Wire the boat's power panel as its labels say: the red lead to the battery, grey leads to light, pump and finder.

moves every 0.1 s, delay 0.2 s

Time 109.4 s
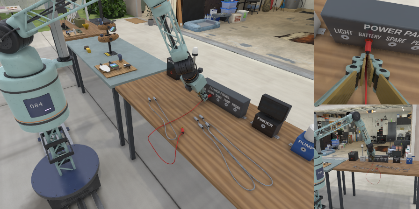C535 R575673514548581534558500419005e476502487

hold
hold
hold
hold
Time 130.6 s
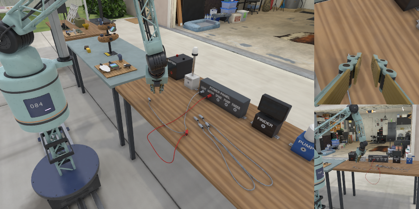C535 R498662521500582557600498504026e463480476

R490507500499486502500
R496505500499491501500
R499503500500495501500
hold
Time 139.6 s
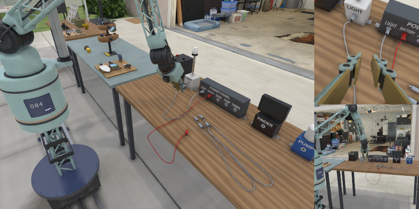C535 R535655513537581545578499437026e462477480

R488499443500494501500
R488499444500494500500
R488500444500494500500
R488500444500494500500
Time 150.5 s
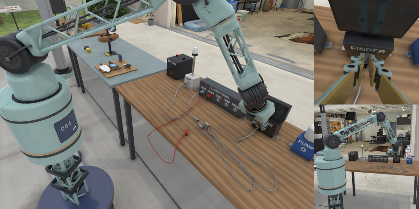C535 R634669442550580533556500417011e520509421

hold
hold
hold
R499500499501500499514
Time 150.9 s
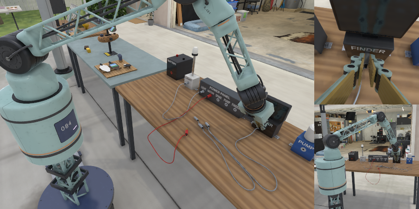C535 R634669442551580533555500417011e520508421

R499500499500500501500
hold
hold
hold
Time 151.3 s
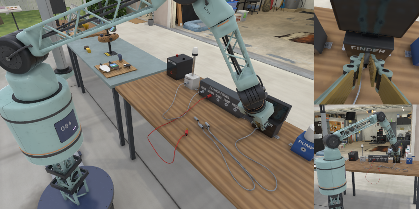C535 R634669442551579534555500417019e520508420

hold
R499499500500499500500
R496494499500496500500
R491487497500491500500
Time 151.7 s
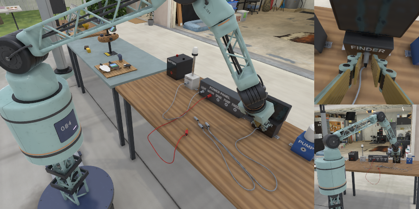C535 R634669442551579534556500417026e520508420

R483482496500486500500
R475481497501482501500
R469483501501480501500
R465486503501479501500
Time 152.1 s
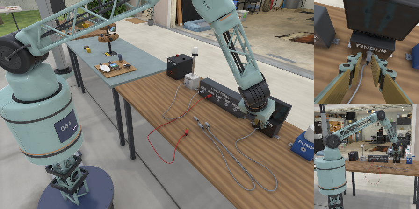C535 R629663441546579540567499425026e518505417

R461491506501479501500
R458495508501478501500
R457497510501478502500
R455500511501479502500
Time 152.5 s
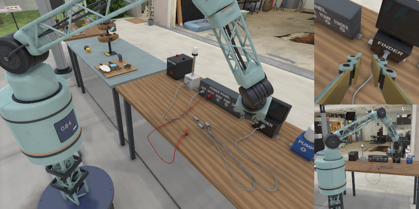C535 R614658443534579551585498447026e514499412

R455504512501479502500
R456506513501478502500
R458508512501478502500
R460509512501478502500
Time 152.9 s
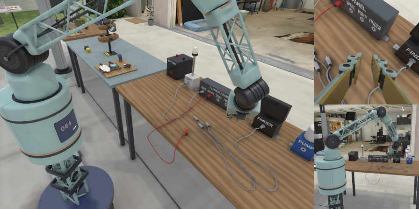C535 R596658447518579558596498473026e513496410

R463510511501479502500
R468511511500479502500
R474512509500479502500
R479511507500479502500
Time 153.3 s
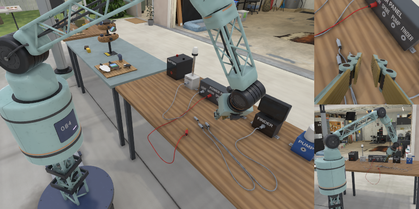C535 R581662452500579561600499502026e514498411

R486510504500482501500
R492508503500487501500
R497504501500492501500
R499503501500495501500
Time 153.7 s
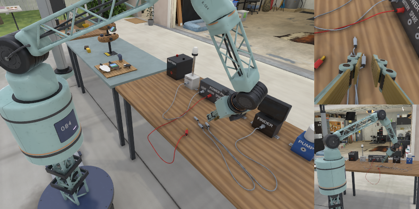C535 R573666454484579559596499528026e517504414

hold
hold
hold
R499512502
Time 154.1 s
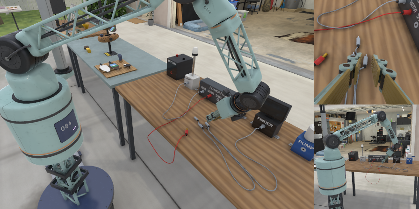C535 R573667455479579558594500534026e519507415

R498525505500499500500
R497529507
R498522506
R499513504
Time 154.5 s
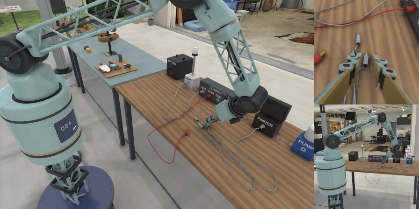C535 R573673456478579558594501535026e520511416

R500509502
R499504501
hold
hold
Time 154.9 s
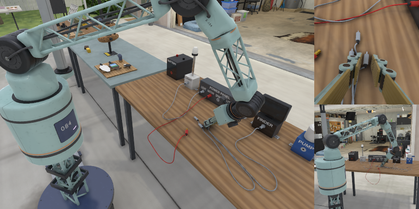C535 R572678457478579558594500535026e522516417

R499502500500500500475
hold
hold
R500502501
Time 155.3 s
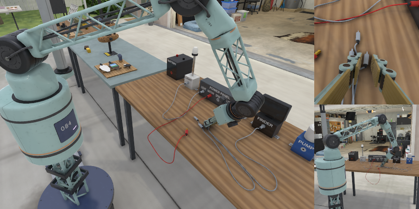C535 R572678457478579558594500535025e522516417

hold
R501501501500500499500
hold
hold
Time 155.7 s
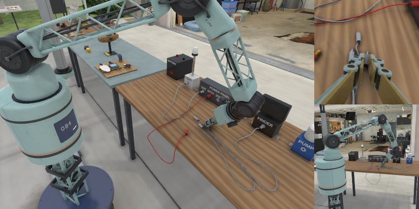C535 R572678457478579558594501535011e522516417

hold
R501494499500505500500
R504487496500510500500
R512479488500515500500
R521476480500518500500
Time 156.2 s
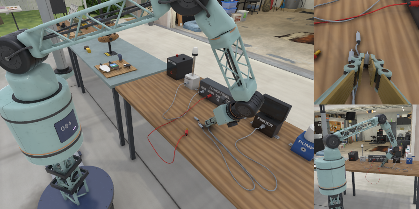C535 R572678457480579558595500533011e522515417

R530478471501520500500
R537481466501520499500
R542487462500519499500
R544490461500517499500
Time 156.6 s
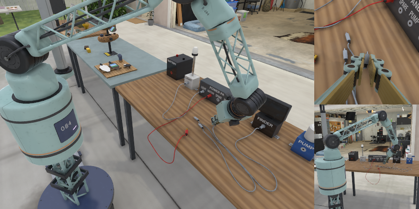C535 R580669450494579561600500509011e517506410

R545493461500517499500
R545496461500517499500
R545497462500516498500
R546498463499516498500
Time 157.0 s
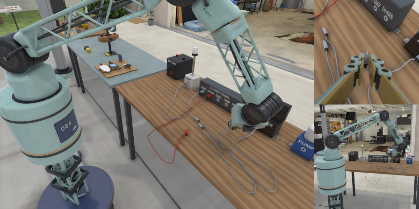C535 R597664434509579561599501484011e516507400

R547500463499516498500
R548501464499516498500
R549502465499517498500
R550504466499518498500
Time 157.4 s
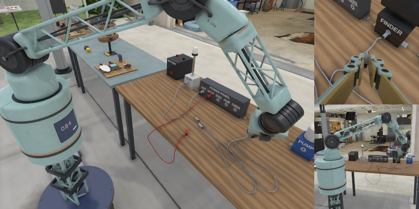C535 R616663418521579558593502464011e517514392

R551505468499519497500
R551507471499520497500
R550508477499521497500
R546509485499521497500
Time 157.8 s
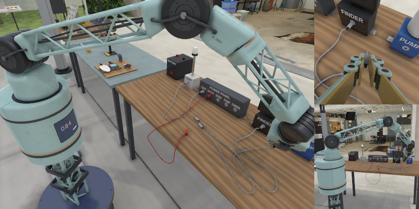C535 R636664403533579551582503444011e519525388

R535508494499519497500
R524505500498515497500
R513503503498510498500
R507503503499506499500
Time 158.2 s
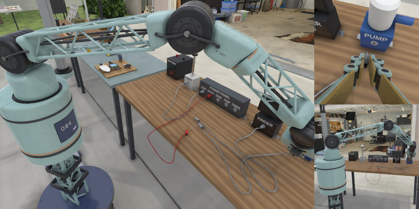C535 R654667396546579541565502424011e521534389

hold
hold
hold
R500500501
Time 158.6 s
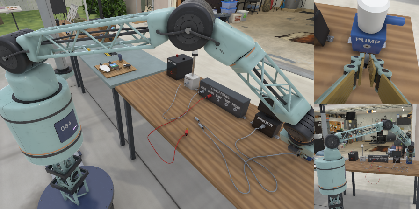C535 R657669396551579535557500418011e522533392

hold
R500500502
hold
hold
hold
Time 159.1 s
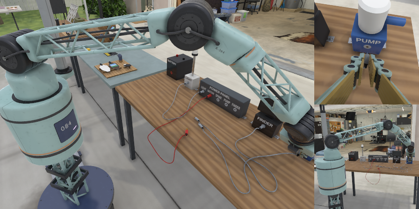C535 R657668397551578535557500418011e522533393

R503500503
R506501506499500501500
R508501507
R507501506
R506500504
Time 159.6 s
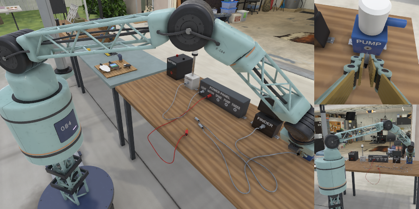C535 R659668398550579535557500418011e523534394

R506500504
R506500504501500499500
R508500505
R509500506
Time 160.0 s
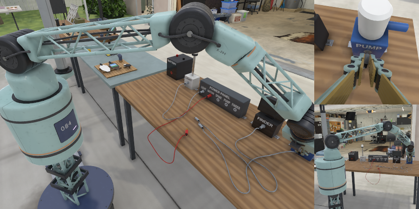C535 R661669400550580534557500418011e523536395

R510499506
R507499505
R507500505
hold
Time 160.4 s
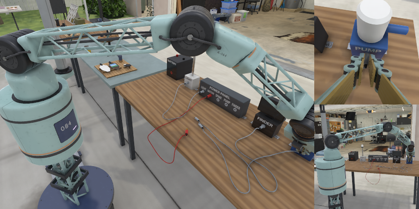C535 R662669401549580534557501418011e524539396

hold
R502500501
R498500499
R497500499
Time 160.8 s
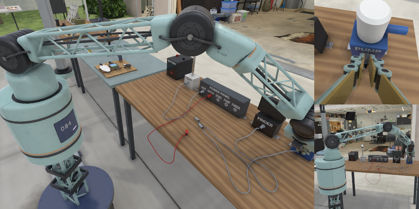C535 R663668401549580534557501418011e524538396

hold
hold
hold
R498501500501499500514
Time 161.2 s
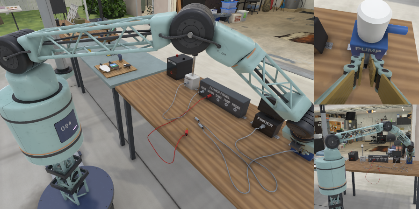C535 R662668401551579535556500417011e524537396

hold
R499500499
R500499499
R499499500
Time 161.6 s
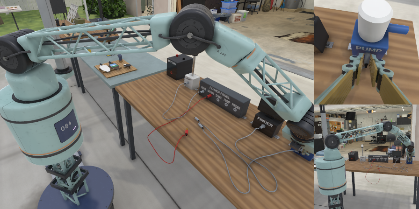C535 R662669401551579535557500418023e524537395

R496494499500496500500
R491488500499491500500
R481484503500486501500
R470482510500482501500
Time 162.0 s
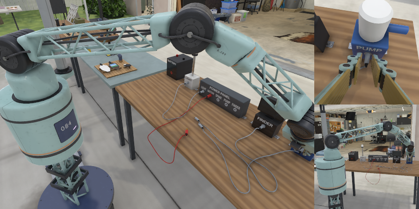C535 R661668401550579536558500419026e523536395

R460484516500480501500
R455486523500480501500
R452490529500481502500
R451493531500482502500
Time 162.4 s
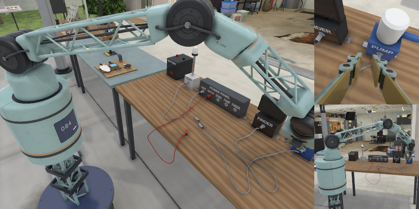C535 R650661404541579545575498434026e521528392

R451495533501483503500
R451497532501484503500
R452500533501484503500
R452500534500484503500
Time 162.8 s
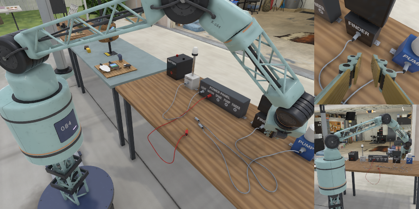C535 R631657416530580552588498453026e518515395

R452501534500485503500
R453502534500485503500
R453503534500485502500
R454504534500485502500
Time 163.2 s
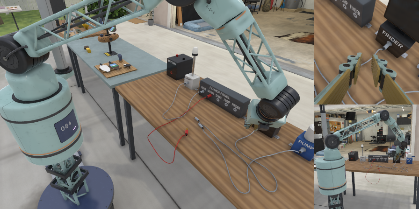C535 R611658430519580557596498471026e515505401

R453504535500484502500
R453505535500484503500
R454507535500484503500
R454507535500483502500
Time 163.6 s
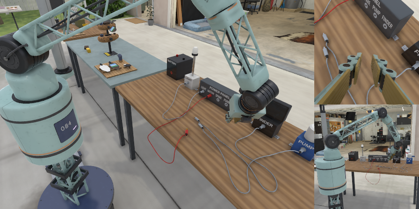C535 R592659444507581559600498490026e514498408

R454508534500481502500
R456509533500480502500
R462510529500480502500
R469510523500480502500
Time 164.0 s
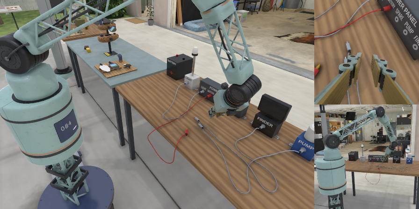C535 R574661458494581558599498513026e514495417

R480509515500482502500
R489507508500486502500
R496505503500491501500
R499502501500495500500
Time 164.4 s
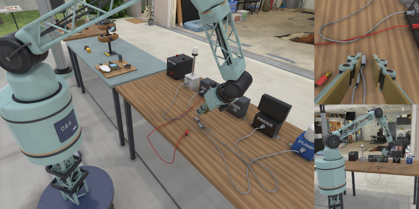C535 R561665467478581554592499539026e515497426

R499501501
hold
hold
hold
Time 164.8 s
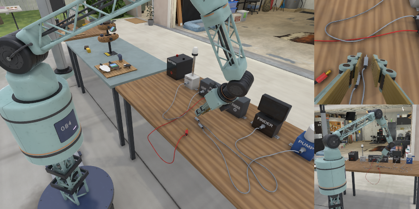C535 R560666468473581551588500547026e517500428

R501513501500499500500
R501526503500498501500
R500531504500498501500
R498523504
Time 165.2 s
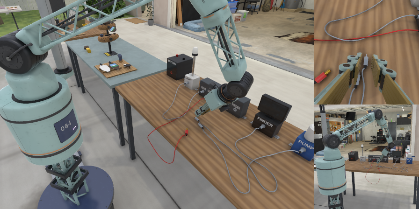C535 R560669468472581551588500548026e517501428

R498513503
R499508502
hold
R500501500
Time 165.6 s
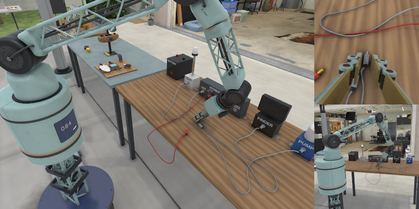C535 R560678470471581551587501549026e521510429

hold
R500500500500500500474
hold
hold
hold
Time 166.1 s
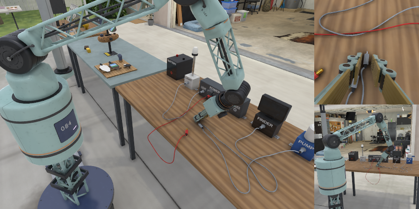C535 R560679470471581551587501549026e521510430

hold
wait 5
R500500499
hold
hold
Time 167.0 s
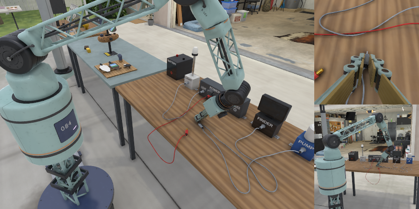C535 R560679470471581551587501549011e521510430

hold
R501494500500504500500
R502487500500509500500
R504480499500515499500
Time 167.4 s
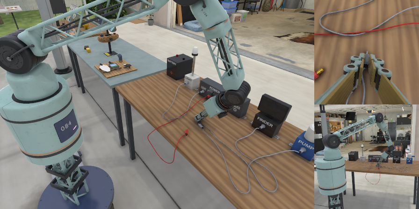C535 R560679470471581551588501548011e521510429

R506478499500518499500
R509480499500520500500
R513482499500520501500
R516486499501519501500
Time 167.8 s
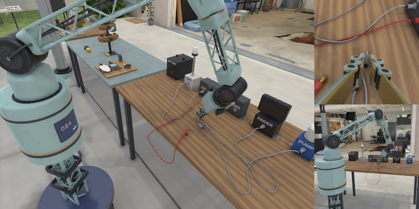C535 R562671470484582556596500528011e517501427

R518488499501519500500
R521491499500520499500
R522493499500520499500
R524495500500520499500
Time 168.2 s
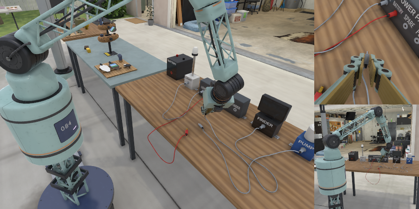C535 R569665469499581558600501500011e513494424

R525498501500520500500
R526499501500520500500
R527501501499520499500
R527503503499521499500
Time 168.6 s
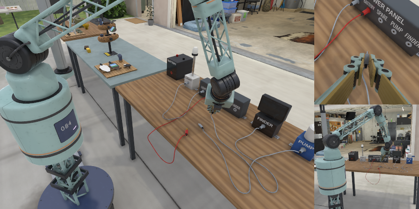C535 R579664469515581556596502472011e512490425

R527504504499521499500
R527505506499521499500
R527506506499520498500
R526507508499520498500
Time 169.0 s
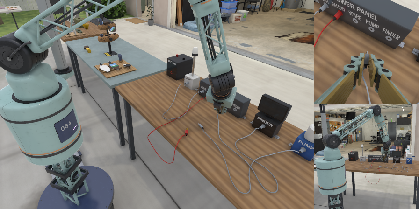C535 R590665470530582549584502446011e512490429

R525507510499520498500
R520506509499518499500
R514505508499513499500
R509503506499508499500
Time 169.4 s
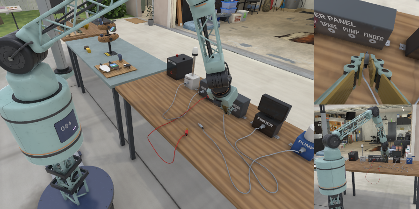C535 R600668473543581539566501425011e513492438

R506502504499505499500
hold
hold
R500500501
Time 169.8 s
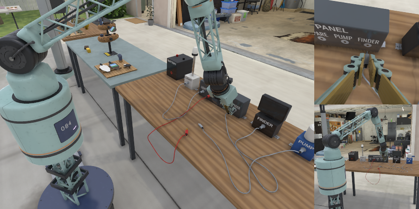C535 R604669475547582533557500418011e513493444

hold
hold
hold
R504500504501501500500
R508500507501502500500
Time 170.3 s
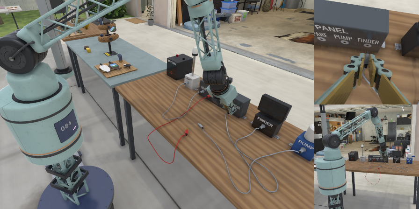C535 R604669475548582533557500418011e513493444

R509501508
R507500506
R506499504
R506500504
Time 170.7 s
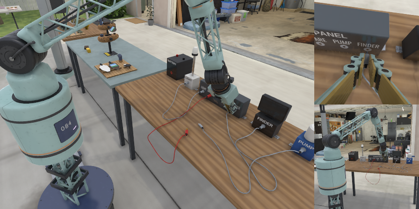C535 R606669478548581533555501417011e514494446

R507499504500500499500
R509499506
R510500507
R511499507
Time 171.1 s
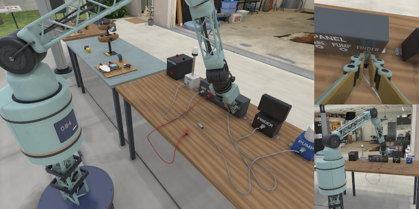C535 R608669479548582532555500417011e514495447

hold
hold
hold
R503499502
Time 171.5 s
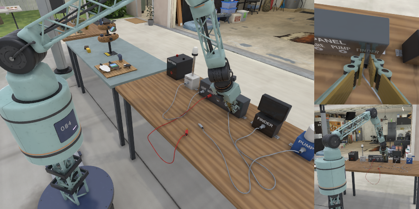C535 R609669479547583531555500417011e514495448

R499499499
R498500498
hold
hold
